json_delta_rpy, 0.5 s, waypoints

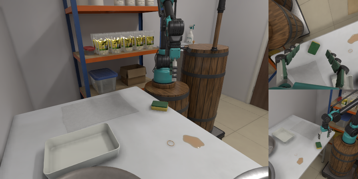R 423 296 200, -1 1 -100, 57 82 0, 94. Camera 1024 942 498, -44 -81 -40, -87 49 -3

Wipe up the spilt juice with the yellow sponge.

{"arm": {"position": {"x": 54.1, "y": -20.1, "z": -83.7}, "rotation": {"roll": -0.6, "pitch": -0.5, "yaw": -10.3}, "grip": 0.79}}
